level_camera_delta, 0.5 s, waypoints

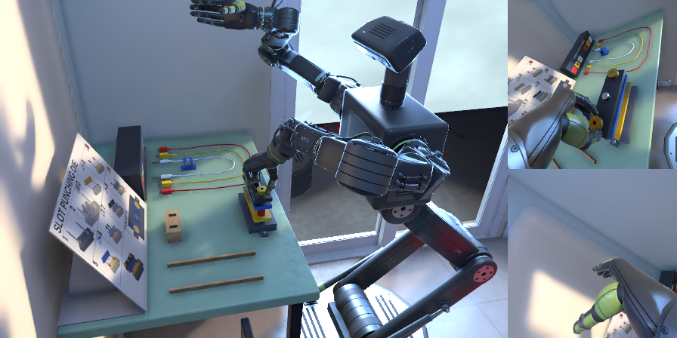R -116 251 1209, -72 -17 -67, -68 -2 73, 96, tips 15 -12 123, 21 106 124, 4 106 125, -13 107 122, -28 104 102. L 22 679 1006, 1 100 -1, 85 -2 -53, 21, tips 14 -27 124, 24 -63 125, 7 -62 126, -10 -43 56, -22 -42 51. Camera 815, 0 52 85, 100 0 0

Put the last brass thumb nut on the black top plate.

R500500500500500500500 L501501501501590499485t503482495i498509497m499508496r500500500l501501501
